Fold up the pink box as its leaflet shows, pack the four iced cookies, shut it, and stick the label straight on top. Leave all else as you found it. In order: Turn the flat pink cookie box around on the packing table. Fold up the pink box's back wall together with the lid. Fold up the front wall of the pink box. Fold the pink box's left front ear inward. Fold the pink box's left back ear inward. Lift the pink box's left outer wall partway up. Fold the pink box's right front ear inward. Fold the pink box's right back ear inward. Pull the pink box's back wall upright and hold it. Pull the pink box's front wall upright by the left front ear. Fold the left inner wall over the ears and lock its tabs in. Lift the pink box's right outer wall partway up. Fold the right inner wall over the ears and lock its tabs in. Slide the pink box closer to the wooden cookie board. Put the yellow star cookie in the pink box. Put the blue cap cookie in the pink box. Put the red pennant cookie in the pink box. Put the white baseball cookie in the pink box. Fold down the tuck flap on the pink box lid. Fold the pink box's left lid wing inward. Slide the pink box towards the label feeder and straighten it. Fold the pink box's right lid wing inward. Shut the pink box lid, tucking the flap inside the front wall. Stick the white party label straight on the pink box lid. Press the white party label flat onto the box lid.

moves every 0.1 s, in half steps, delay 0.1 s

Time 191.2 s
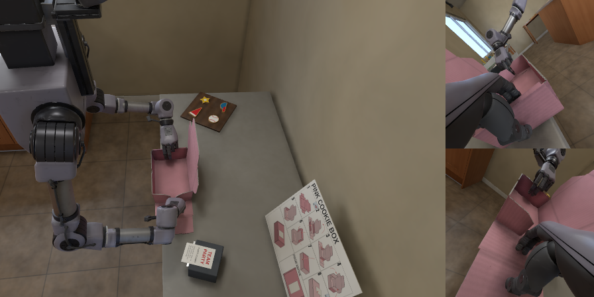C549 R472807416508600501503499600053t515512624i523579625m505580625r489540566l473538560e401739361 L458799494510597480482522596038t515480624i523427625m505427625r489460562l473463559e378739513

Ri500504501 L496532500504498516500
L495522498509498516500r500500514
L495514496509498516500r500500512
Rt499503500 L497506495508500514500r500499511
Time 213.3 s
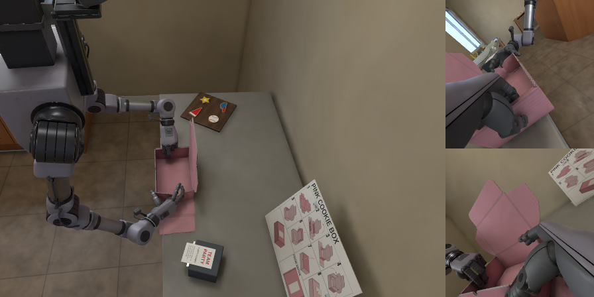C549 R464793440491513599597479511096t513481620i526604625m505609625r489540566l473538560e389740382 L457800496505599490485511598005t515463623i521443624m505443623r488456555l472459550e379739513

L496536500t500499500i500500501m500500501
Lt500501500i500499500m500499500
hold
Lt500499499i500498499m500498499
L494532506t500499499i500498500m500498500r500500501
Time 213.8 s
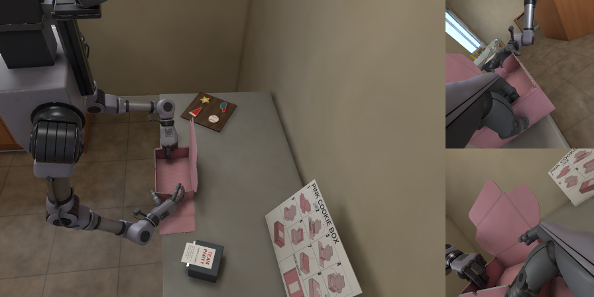C549 R464793440491514599597479511096t513481620i526604625m505609625r489540566l473538560e389740382 L457800495506599490486511598010t515467624i521443624m505443623r488457553l472459550e379739513

L496522505499496512500t500502500i501494501m500494501r500500502
L496512505t500508500i501490501m500490501r500501507l500502504
L497502506499496510500t500513500i501488501m500488501r500502512l501503505
L497492504499496507500t500510501i501491501m500491501r500502513l500501504
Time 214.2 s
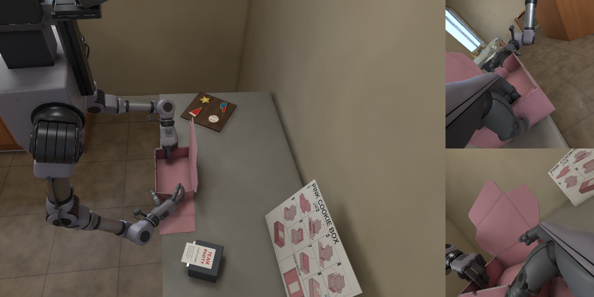C549 R464793440492514599597479511096t513481620i526604625m505609625r489540566l473538560e389740382 L457800495505599490484510598019t515470623i522437625m505436624r488457554l472460551e379739513

L500484500498496505500t500505501l500501505
L502480499499496503500i500498500r500500508
L501486502i500499500r500500502l500501503
Lr500500499
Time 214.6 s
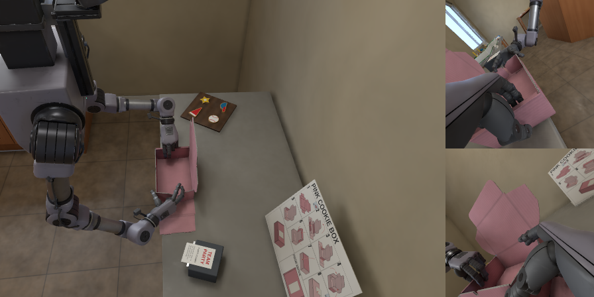C549 R464793440492514599597479511096t513483621i526604625m505609625r489540566l473538560e388740382 L457797496502599490481510598037t515480624i523428625m505428625r489460567l473462558e378739514

L500500500l500500501
hold
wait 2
L502502499
hold
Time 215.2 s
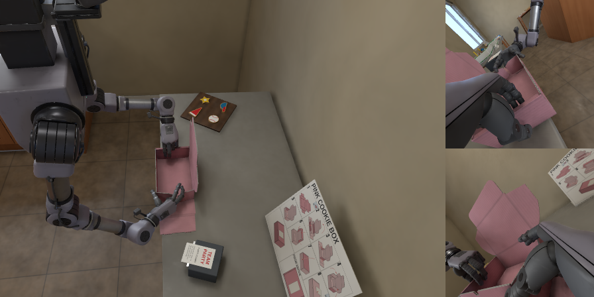C549 R464793440492513599597479511096t513483621i526604625m505609625r489540566l473538560e389740382 L457796496502599490481510598038t515480624i523427625m505428625r489460567l473462559e378739514

hold
hold
R496488497 L500474500t500502500i500498500m500498500
R494476489 L502448499m500497500
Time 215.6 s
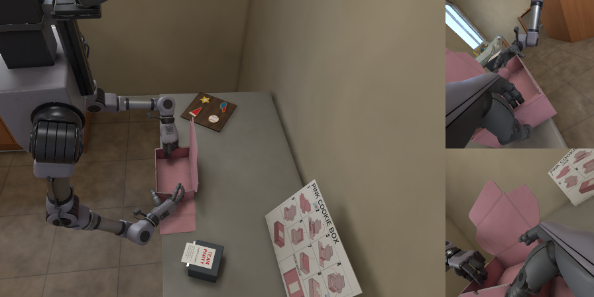C549 R464792440492513599597479511096t513483621i526604625m505609625r489540566l473538560e389740382 L457796496502599490481510598038t515480624i523427625m505427625r489460567l473462559e379739514

R491472471 L499444489500498504500i500498500
R489470451 L501454472498498508500
R492470439498500496500 L504472448498496513500
R492472434496500493500 L507486428498496517500
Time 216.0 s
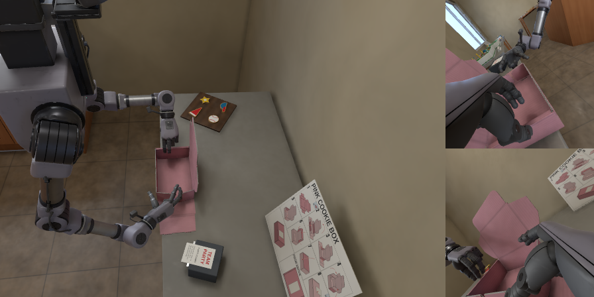C549 R462786432492514599597479511096t513483621i526604625m505609625r489540566l473538560e383738376 L457785492498599489479510597042t515481624i523425625m505425625r489460567l473462559e378739514

R495478444493498488500 L506496415496494522500
R493486458490494481500 L506500410497494524500
R494490469484494475500 L508500409497494524500
R493494474482494471500 L506502415497494520500
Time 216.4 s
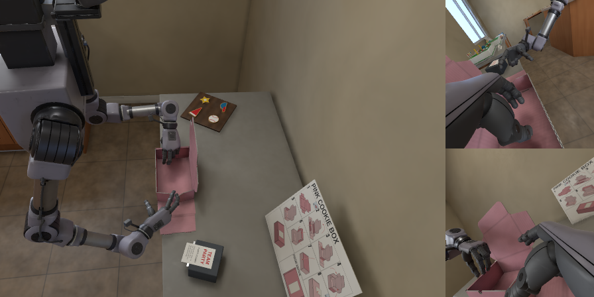C549 R460782421491522597594469516096t513483621i526604625m505609625r489540566l473538560e380736366 L457784474483598488474507596042t515482624i523425625m505425625r489460567l473462559e384742500

R492496477481492469500 L503502446498496513500
R493496479480492472500 L499500482498498505500
R493496479479492470500
R493496479481492469500
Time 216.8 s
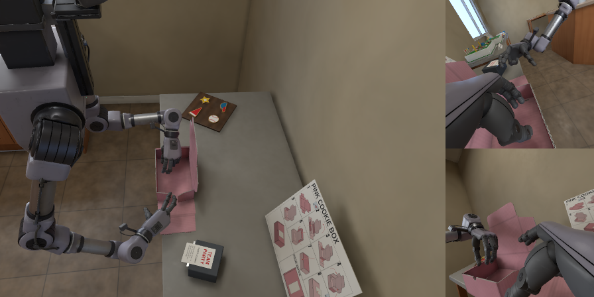C549 R459781416493538592584453526096t513483621i526604625m505609625r489540566l473538560e379734359 L458784464475596486471506595042t515482624i523425625m505425625r489460567l473462560e388742489

R492496477482492471500
R493496479483494473500
R495498487489496483500
hold
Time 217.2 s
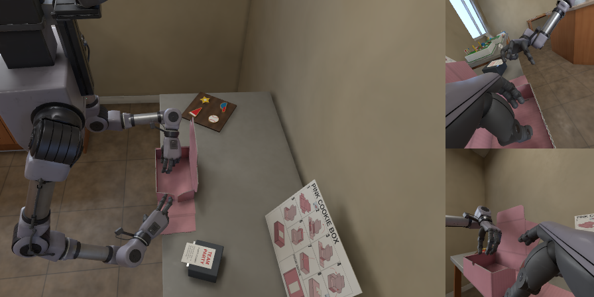C549 R457781411497551586571441538096t513483621i526604625m505609625r489540566l473538560e378731353 L458784464475596486471507595042t515482624i523425625m505425625r489460567l473462560e388742489

hold
R501500502500500500500
R499500498499500498500t502506502i500499500m500496500 L500506500
R496502488491498487500t502510503i500495500m500492500 L497534499
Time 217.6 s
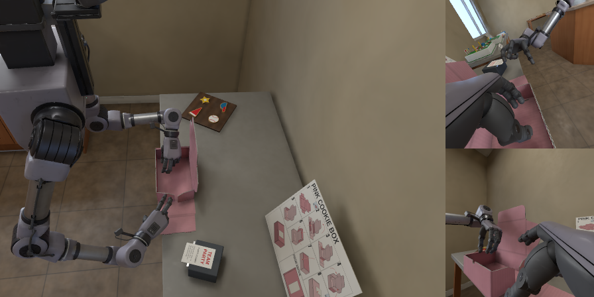C549 R457781411498552585570440539096t513483621i526604625m505609625r489540566l473538560e378731352 L458784464475596486471507595042t515482624i523425625m505425625r489460567l473462560e388742489

R493506479485494476500t502512503i499493500m500490500 L495562498
R490508473480494472500t501512501i499491499m500490500 L492578498
R492508473480494472500t500511501i499491500m500490501 L492576498
R492506473480494472500t500508500i499490500m500489500 L488562499
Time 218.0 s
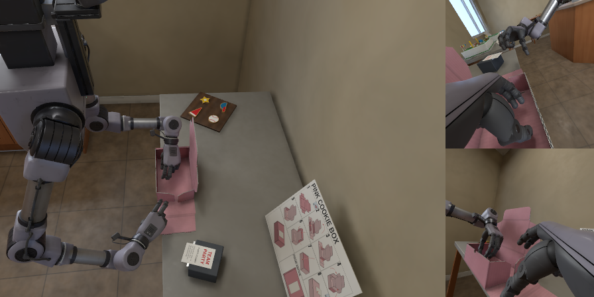C549 R456783406504562579558435548083t515497624i525593625m505596625r489540566l473538560e377729348 L456797464475596485471507595042t515482624i523425625m505425625r489460567l473462560e387742490

R492506473481494469500t500504499i499490500m500489500 L483548498
R490508473481494469500t500502498i500496500m500489500 L478528496
R490508473480494472500t500505500i500496500m500495500 L475512495
R490508473479494470500t500508500i500497500m500496500 L476504497502502499500
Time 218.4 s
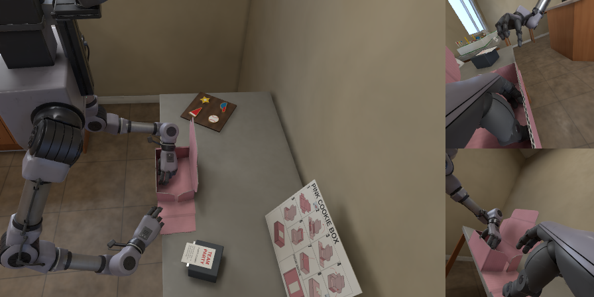C549 R454785399517571568539432562062t515505624i524583626m505582625r489540566l473538560e375725341 L452806463475596486471507595042t515481624i523425625m505425625r489460567l473462560e384742489

R491508475480494472500t500504500 L476502497
R494506485489496483500t500503500 L476500497500502500500
R498502496t500502500i500498500m500498500 L478500498
Rt500511499i500494499m500494499r500500498l500500498 L487500500
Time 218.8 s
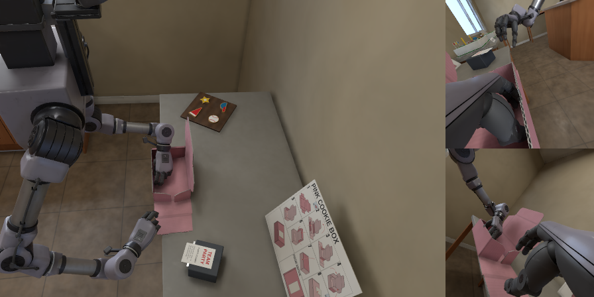C549 R453786395525574562528433569055t515510625i524581625m505580625r489540566l473538560e374722339 L447806463475596486472506596042t515481624i523425625m505425625r489460567l473462560e381742489

Rt500502500i500500499m500501500r500500499l500499500 L498500501
Ri500502500m500502500r500500501l500500501 L516496505501500497500
Rr500500501l500500501 L532494512502500495500
Rt500499500 L539494526506500485500
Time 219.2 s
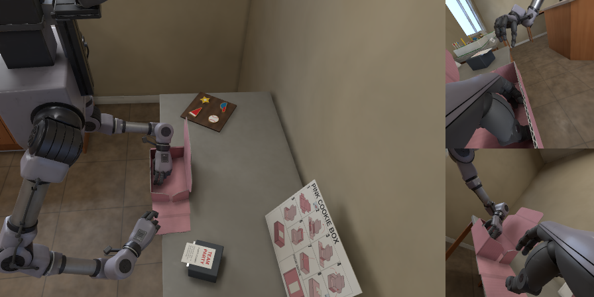C549 R453786395525574562528433569051t515514625i523580625m505580625r489540566l473537560e374722339 L448806463477596487472506596042t515481624i523425625m505425625r489460567l473462560e380742489

L539496538510500476500
L535496543513498473500
L535496544512498471500
L537498544512498471500
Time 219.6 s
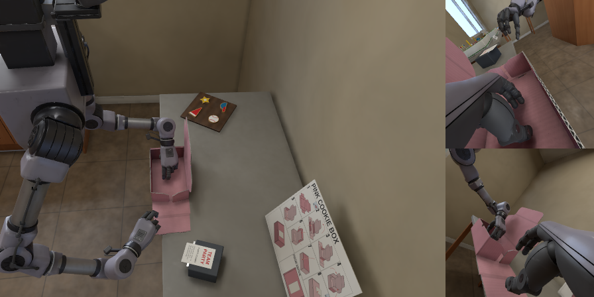C549 R453786396525574562528433569052t515513625i524580625m505580625r489540566l473537560e374722339 L457805472493600494472504596042t515481624i523425625m505425625r489460567l473462560e381742492

L536498542510500472500
L521500525507500483500
hold
hold
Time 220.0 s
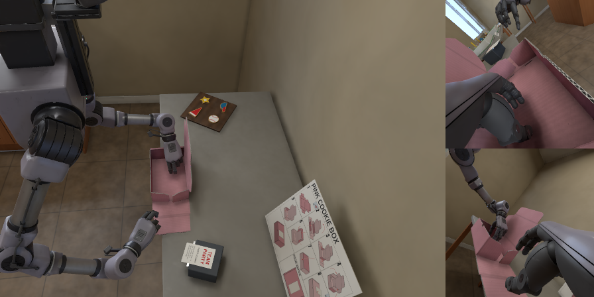C549 R453786396525574562528433569052t515513625i524580625m505580625r489540566l473537560e374722339 L464804479509600499472503596042t515481624i523425625m505425625r489460567l473462560e380742497

hold
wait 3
R499500503
hold
hold
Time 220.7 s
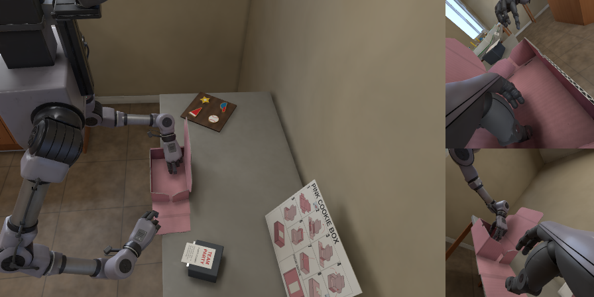C549 R453786396525574562528433569052t515513625i524580625m505580625r489540566l473537560e374722339 L464805479509600499472503596042t515481624i523425625m505425625r489460567l473462560e380742496

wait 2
R501500497 L504500498 B499500501
R504500495500502500500 L509500495500502500500 B498500504
R505500493500504500500 L513500491500504500500 B496501507
R504500491500504500500 L517500489500504500500 B495501510
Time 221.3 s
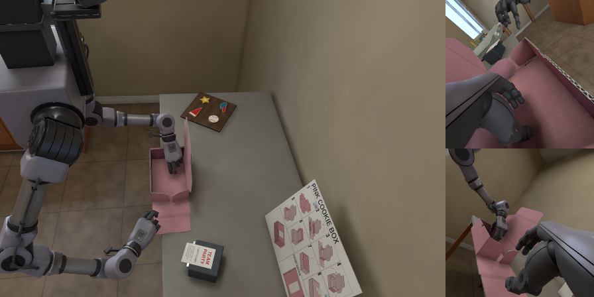C549 R454786396525574562528433569052t515513625i524580625m505580625r489540566l473537560e374722338 L464805478509600499472503596042t515481624i523425625m505425625r489460567l473462560e380742496

R505502488500504500500 L521498489500504500500 B493502513
R508502486500506500500 L525500484500506500500 B492502516
R508500486500508500500 L531500481500508500500 B491502518
R509500484500508500500 L532500480500508500500 B490501519
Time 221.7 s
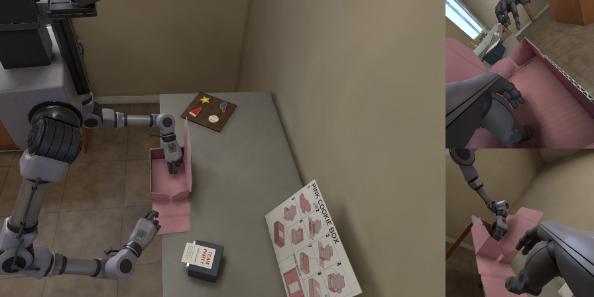C549 R454786396525574562528433569052t515513625i524580625m505580625r489540566l473537560e375722337 L464805479509600499472503596042t515481624i523425625m505425625r489460567l473462560e380742494

R512500480500508500500 L536498478500508500500 B489502520
R512500480500508500500 L537500476500508500500 B488502522
R510500481500510500500 L538500477500508500500 B488502522
R512500480500510500500 L539500476500508500500 B488502523
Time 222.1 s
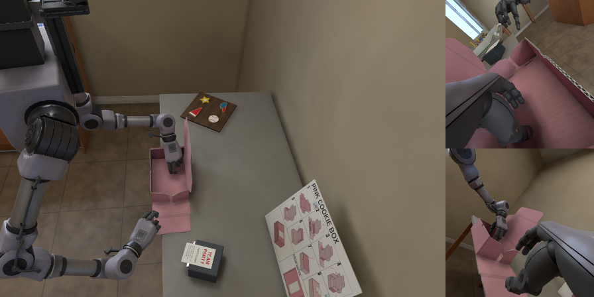C549 R454786396525574562528433569052t515513625i524580625m505580625r489540566l473537560e376721335 L464805479509600499473503596042t515481624i523425625m505425625r489460567l473462560e381741491

R512500480500508500500 L539500475500508500500 B488502523
R513500482500508500500 L538498477502510499500 B488502523
R510500481500510500500 L536498478500510500500 B489502521
R508500482500508500500 L534500479500508500500 B490502520
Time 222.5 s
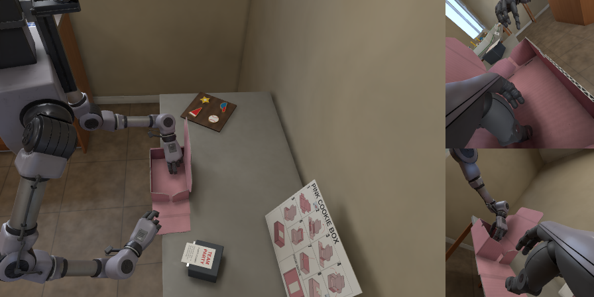C549 R454786396524574562528433569052t515513625i524580625m505580625r489540566l473537560e378719332 L464805479509600500472503596042t515481624i523425625m505425625r489460567l473462560e382739488

R510500485499506498500 L531500481499506498500 B490502519
R510500485499506498500 L529500482499506498500 B491502517
R507500487500506500500 L524500485500506500500 B492502514
R506500490500506500500 L521498489 B494501512
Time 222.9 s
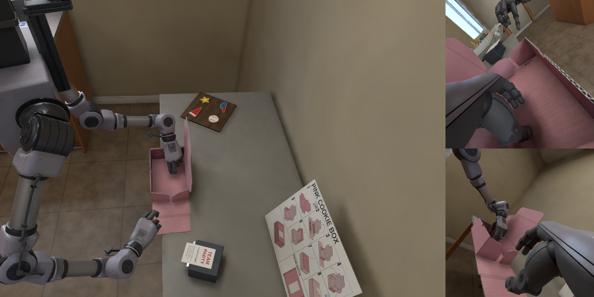C549 R454786396525574562527433569052t515513625i524580625m505580625r489540566l473537560e379718330 L464805479509600499472503596042t515481624i523425625m505425625r489460567l473462560e382736488

R505498493 L516498491500504500500 B495501510
R503500494500502500500 L510500493 B497501507
L507500496
R502500499500502500500
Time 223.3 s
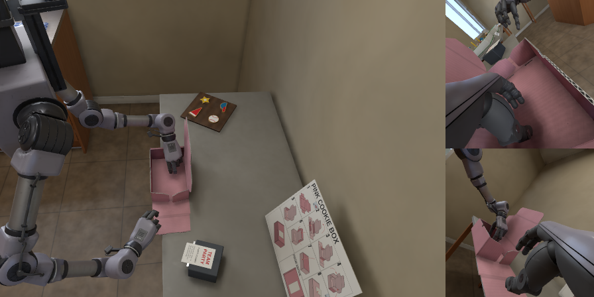C549 R454786396524574562527433569052t515513625i524580625m505580625r489540566l473537560e380717329 L464804479509600499472503596042t515481624i523425625m505425625r489460567l473462560e382735488

hold
hold
R498500501
hold
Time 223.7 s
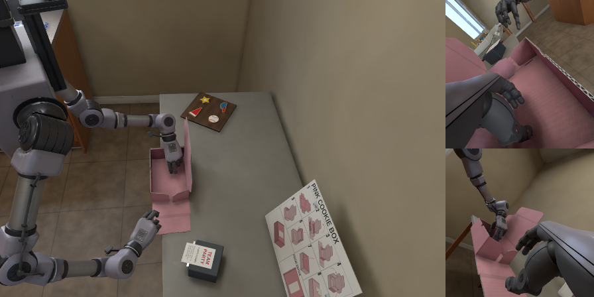C549 R454786396525574562528433569052t515513625i524580625m505580625r489540566l473537560e380717329 L464804479509600499472503596042t515481624i523425625m505425625r489460567l473462560e383734488

hold
hold
R507532492500498500500 L497506499
R512562484500496500500 L495512498500498500500
R511568494500496500500 L493516499
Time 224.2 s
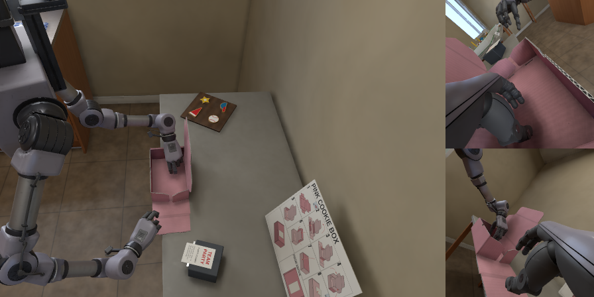C549 R454789395525574562527433569052t515513625i524580625m505580625r489540566l473537560e381719331 L464805479509600499472503596042t515481624i523425625m505425625r489460567l473462560e383735488

R503564505 L491516500500498500500
R499558512 L490518499
R500552513 L487522498500498500500
R506538519 L488524495
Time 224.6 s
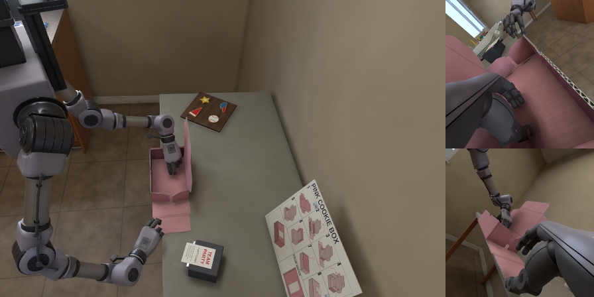C549 R456802396524574563526433569052t515513625i524580625m505580625r489540566l473537560e386728341 L463807479509600500470503595041t515480624i523425625m505425625r489460567l473462560e382735487

R510520527
R514508531
R517502532
R510500519 Lt502502501
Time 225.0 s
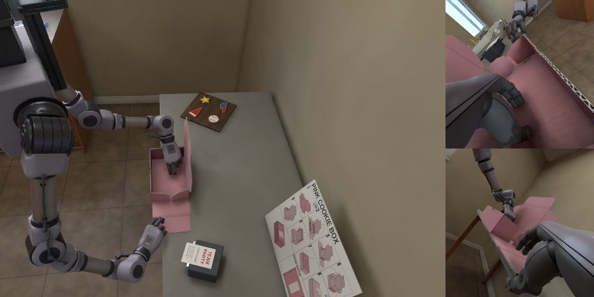C549 R458808402524574563526433569052t515513625i524580625m505580625r489540566l473537560e390732348 L463807479510600501470502595041t514481624i523425625m505425625r489460567l473462560e381735487

hold
hold
R497500499t499500500 Lt502502502
hold
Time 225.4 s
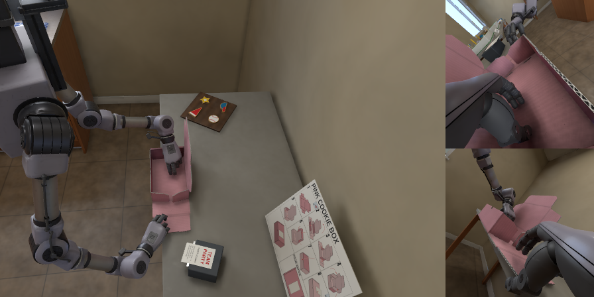C549 R460808404523574563526433570052t515513624i524580625m505580625r489540566l473537560e391733349 L463807479510600501470502595041t514481624i523425625m505425625r489460567l473462560e381735487

Lt503502502
R495500498t500501500 Li500499500
R494500497
L487524498t502503501
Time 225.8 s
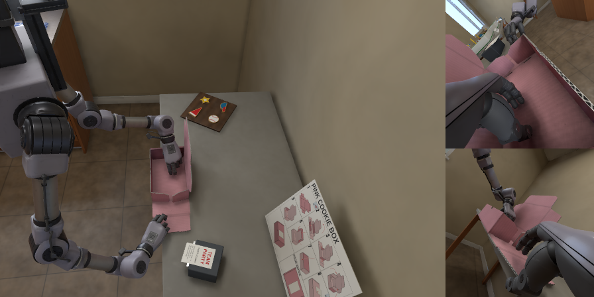C549 R460808404523574563526433570052t514513624i524580625m505580625r489540566l473537560e390733349 L463806479509600502469501595041t515481625i523424625m505425625r489460567l473462560e381735486

Li500501500
hold
Lt502504500
R498482501500498500500
R499450507500496500500
R499428512498492501500
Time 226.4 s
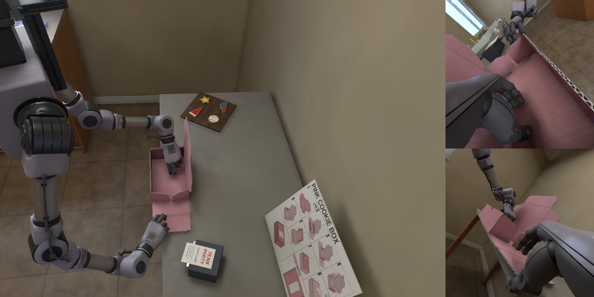C549 R460807404523574563526433570052t515513624i524580625m505580625r489540566l473537560e390733348 L463807479509600502470501595041t515481624i523425625m505425625r489460567l473462560e381735486

R498422517496490502500 Li500499500
R498426526496490502500t501500500
R498432535497490499500
R499436544496488500500 Lt503504501
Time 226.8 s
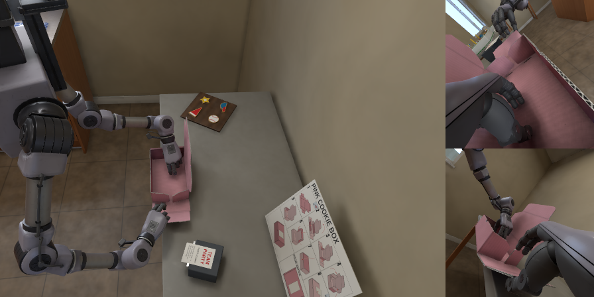C549 R460791408518576562522435573053t515513624i524580625m505580625r489540566l473537560e387727339 L463807479510600501470502595041t515481624i523425625m505425625r489460567l473462560e381735487

R498440551495486503500t500502500
R498446560495486503500t500503500 Lt503504502
R497458565494486501500t500504500 Li500499501
R495466571494486501500
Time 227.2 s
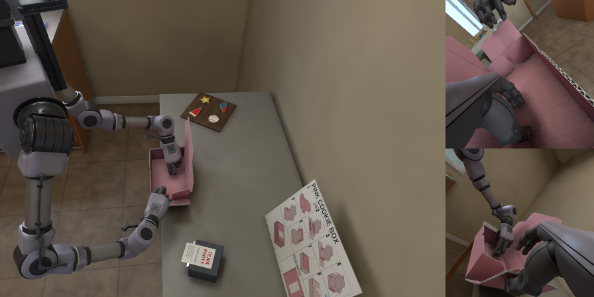C549 R460778419512579560515439578054t516511625i524580625m505580625r489540566l473537560e389726337 L463807479510600501470502595042t515481624i523425625m505425625r489460567l473462560e381735487

R496474573492486502500
R495484575489486501500t499503499
R495494578489486501500t499503499 Li500500499
R496506580488484502500
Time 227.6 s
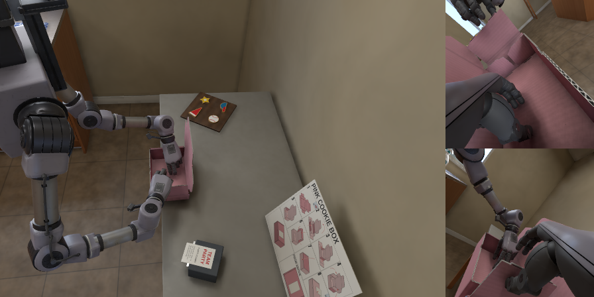C549 R459773435506583555507444583052t515513624i524580625m505580625r489540566l473537560e394731345 L463806479510600502470501595042t515481625i523425626m505425625r489460567l473462560e381735487

R495518578483482502500 Lt502504500
R497518556482484501500
R499512523484488500500
R506498481488492499500 Lt502505501
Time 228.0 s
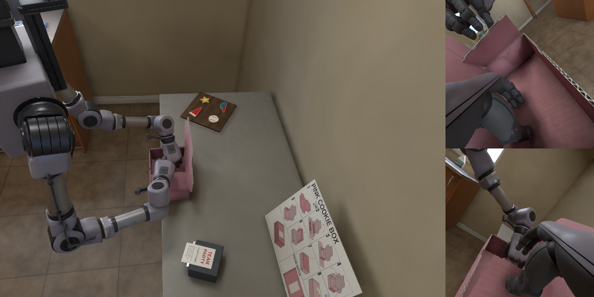C549 R459775450499589546498454589053t515513624i524580625m505580625r489540566l473537560e399738361 L463807479509600502470501595041t515481624i523425625m505425625r489460567l473462560e381735486

R511474437t500503501 Lt501503500
R508470432 Lt501497500i500502500m500502500r500500499l500500499
R501484463t500501501 Lt501492499i500504500m500504499r500500497l500500497
Lt501486499i500505500m500506499
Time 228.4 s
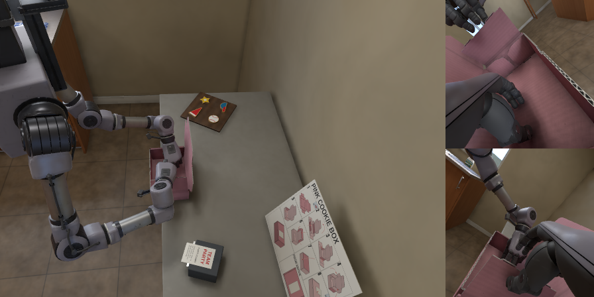C549 R461771441498591540494460591051t515515624i524580625m505580625r489540566l473537560e404735351 L463807479510600501470502595042t515482624i523426625m505425625r489460566l473462559e381735487

Rt500501500 Lt501487499r500500497l500500498
Rt500500499 Lt501491499m500502500r500500497l500500498
Lt501495500i500503500m500499501r500500497l500500498
R500502496t500499500 Lt501497500i500501500m500497501r500500497l500500498
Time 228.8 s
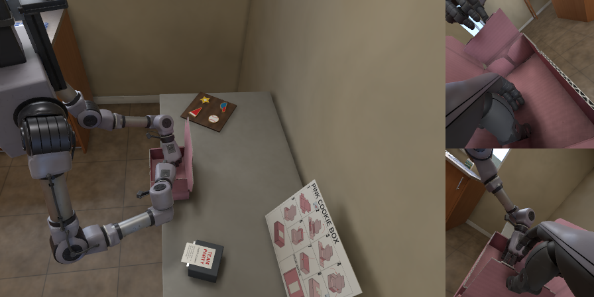C549 R460771441498591541494459591051t515515625i524580625m505580625r489540566l473537560e404734350 L463807480510600501469502595035t514478624i523427625m505431624r489459562l473462556e381735487

R501502493 Lt501498500r500499497l500499498
Rt501500500 Lt501499500i500499500m500497500r500499499l500499499
Lt501500500r500500501l500499501
Lr500500502l500500502
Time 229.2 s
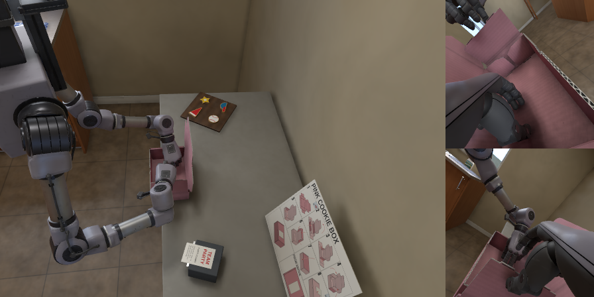C549 R461771440498591541494459591052t515513624i524580625m505580625r489540566l473537560e405734350 L463807479510600501469502595037t514479624i523428625m505427625r488459559l473461554e381735487

Lt501500501r500501503
R500502491498500501500 Lt501500501m500499500l500501502
R507510455498498501500 Lt501501501r500500502
R515520414496496500500 Lr500500502l500501502
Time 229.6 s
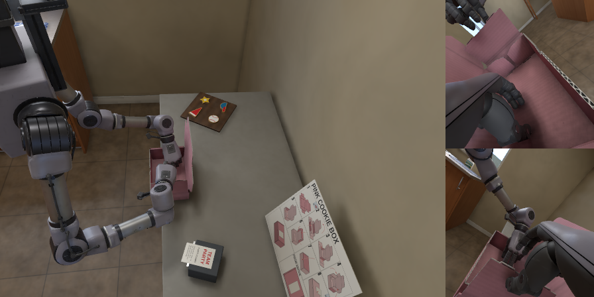C549 R461771439498591540494459591052t515513624i524580625m505580625r489540566l473537560e405734349 L463807479510600501469502595038t514479623i523427625m505426625r489460562l473462556e381735487

R521524391495496498500
R521524393496496500500 Li500498501
R521526391496496500500
R520526394496496500500 Lr500500501
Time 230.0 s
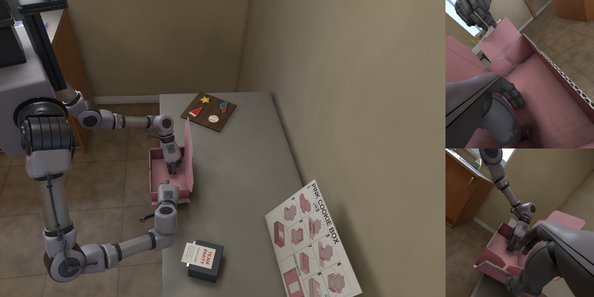C549 R466776416496593538491462592052t515514624i524580625m505580625r489540566l473537560e409725334 L463807479510600501470502595038t514480624i523428625m505425625r489460564l473463558e381735487

R519526396495496498500
R520528403495496498500
R513538432
R506548465497498499500 Ll500500501
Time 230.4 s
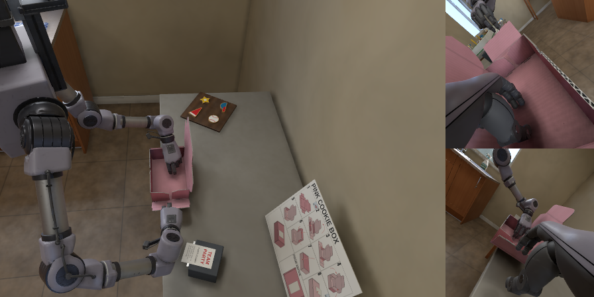C549 R470782395496594535488465593052t515514624i524580625m505580625r489540566l473537560e413715324 L463807479510600501470502595038t514480624i523428625m505425625r489460565l473463558e381735487

R497554499
R493550524
R489520542
R489484551
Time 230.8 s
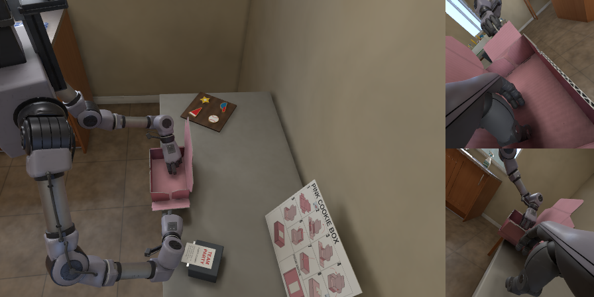C549 R470792396496594534488465593052t515514624i524580625m505580625r489540566l473537560e413721331 L463807479510600501470502595038t514480624i523428625m505425625r489460565l473463559e381735487

R490466553501500502500
R488462554
R488460554
R487464552
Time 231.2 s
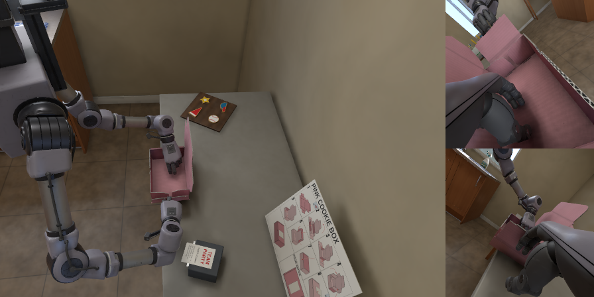C549 R468784410495594534488465593052t515514624i524580625m505580625r489540566l473537560e412724334 L463807479510600501470502595038t514480624i523428625m505425625r489460565l473463559e381735487

R488472557
R487482560
R487490564
R487498564500500500500m500501500
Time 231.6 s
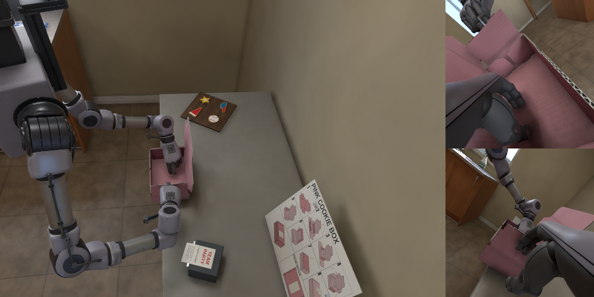C549 R466780421495594535488465593052t515514624i524580625m505580625r489540566l473537560e411727338 L463807479510600501470502595038t514480624i523428625m505425625r489460565l473463559e381735487

R487506564497500499500
R486514562493500499500
R488526557489500497500
R488536550485500492500
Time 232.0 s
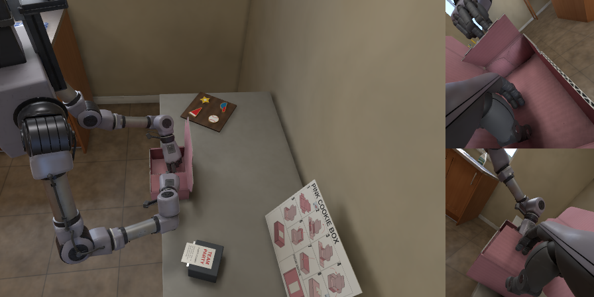C549 R464782435496595531488469594051t515514624i523578625m505580625r489540566l473537560e409734350 L463807479510600501470502595038t514480624i523428625m505425625r489460565l473463559e381735487

R490542535477502487500
R491546521470504482500i500504500
R492540507466502480500i500504500
R494534501466500480500i500504500
